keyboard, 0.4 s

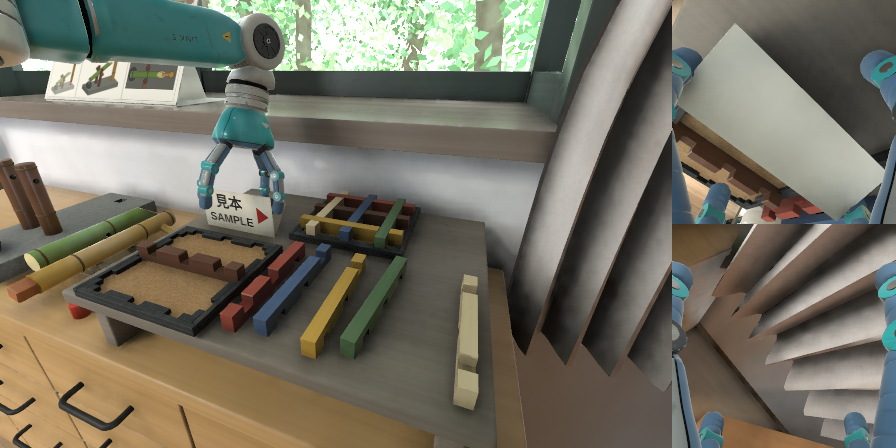R 344 136 200, 5 59 80, 99 4 -9, 126, tips 0 -73 123, 72 0 123, 0 72 123, -72 0 123. L -144 175 445, -13 95 -29, 36 32 88, 115, tips 0 64 123, 66 0 123, 0 -64 123, -66 0 122. Base. Camera 316, 0 44 90, 100 0 0

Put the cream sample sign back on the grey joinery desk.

L> d4 f5 w11 i4 l2 x1 index -1 0 0 ring 2 0 0
